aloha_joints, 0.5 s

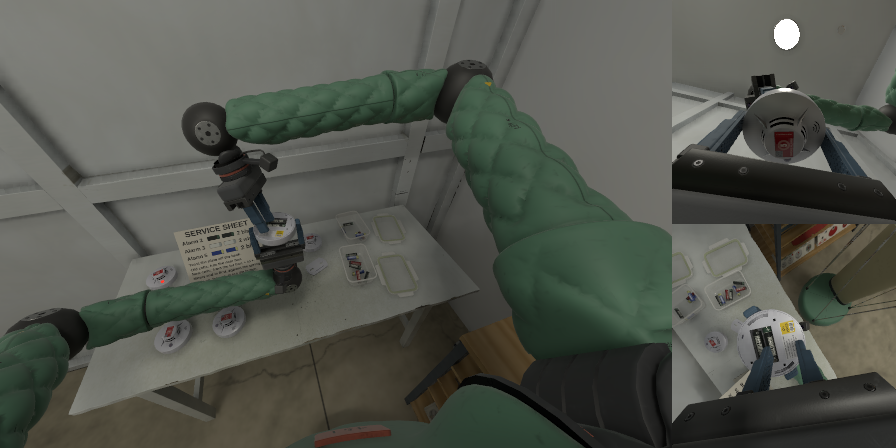R joints 102 24 -94 117 111 -100 22, 559 18 413, -19 -24 -95, -93 34 10, 32. L joints 57 30 -95 110 -125 -100 -84, 568 1 377, 0 0 100, 0 -100 0, 99. Torso joints 754. Base. Head -17 42. Camera 145 -22 759, 70 -22 -68, -29 -96 0
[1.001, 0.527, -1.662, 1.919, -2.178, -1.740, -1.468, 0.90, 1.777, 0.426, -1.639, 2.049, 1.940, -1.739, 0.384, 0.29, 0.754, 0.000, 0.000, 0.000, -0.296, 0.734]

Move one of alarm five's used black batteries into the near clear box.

[1.003, 0.529, -1.663, 1.920, -2.178, -1.735, -1.468, 0.81, 1.761, 0.422, -1.649, 2.048, 1.923, -1.731, 0.385, 0.24, 0.754, 0.000, 0.000, 0.000, -0.294, 0.733]
